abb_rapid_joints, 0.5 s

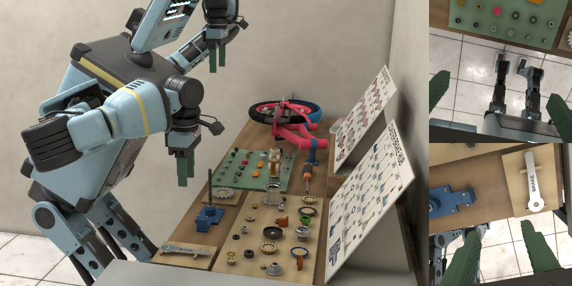R joints 145 76 -96 129 -73 101 -127, 372 -342 176, 0 1 -100, 1 -100 -1, 46. L joints 159 44 -78 117 -45 108 -95, 319 178 354, 0 0 -100, 0 -100 0, 110. Torso joints 364. Base. Camera 715 -1389 627, -24 92 -32, 97 25 -1
T_ROB_R: MoveAbsJ [145.2,76.3,-95.6,128.6,-73.3,100.5,-126.7], vmax, fine, tool0;
T_ROB_R: g_MoveTo 46.1;
T_ROB_L: MoveAbsJ [159.3,43.5,-77.9,117.0,-44.7,108.3,-95.4], vmax, fine, tool0;
T_ROB_L: g_MoveTo 110.0;
Set_torso [364.0];
Set_base [0.0,0.0,0.0];

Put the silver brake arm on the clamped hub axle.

T_ROB_R: MoveAbsJ [134.6,89.5,-100.3,129.2,-87.1,93.1,-140.6], vmax, fine, tool0;
T_ROB_R: g_MoveTo 36.1;
Set_base [0.0,-0.1,0.0];
